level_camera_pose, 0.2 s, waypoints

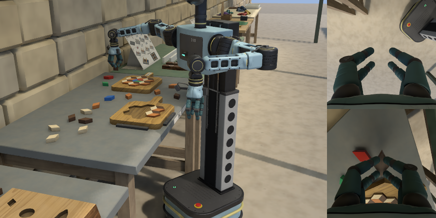R -345 586 2443, 0 100 1, 76 -1 65, 5, tips 19 -10 130, 19 11 130, -19 11 130, -19 -11 130. L 127 556 1411, 0 100 0, 34 0 94, 31, tips 18 24 131, 19 -24 131, -19 -24 131, -19 24 131. Base. Camera 672, 0 35 94, 100 1 0
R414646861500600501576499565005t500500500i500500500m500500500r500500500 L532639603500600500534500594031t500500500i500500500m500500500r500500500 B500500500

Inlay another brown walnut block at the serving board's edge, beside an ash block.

R419646816500600500576500565000t499510496i500485493m500485493r500515493 L532639603500600500535500594032
